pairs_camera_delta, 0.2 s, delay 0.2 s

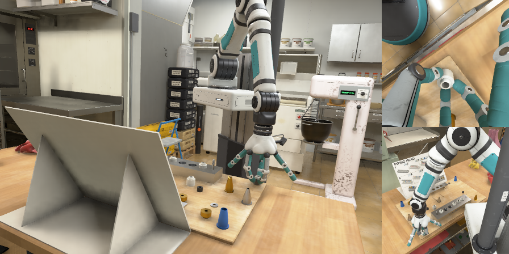R 225 168 895, -5 98 19, -44 15 -88, 23, tips 0 -19 147, 108 -35 133, 12 16 147, -11 16 147, -108 -35 133. Base. Camera 361, 6 -98 -19

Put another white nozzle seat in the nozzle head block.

position x=-20 y=-42 z=-3 grip=-15 thumb thumb_x=+0 thumb_y=+8 thumb_z=-4 index index_x=-10 index_y=+3 index_z=+7 middle middle_x=-4 middle_y=-6 middle_z=-3 ring ring_x=+5 ring_y=-7 ring_z=-4 little little_x=+9 little_y=+3 little_z=+7 | base forward=+0 left=+0 turn_left=+0.0
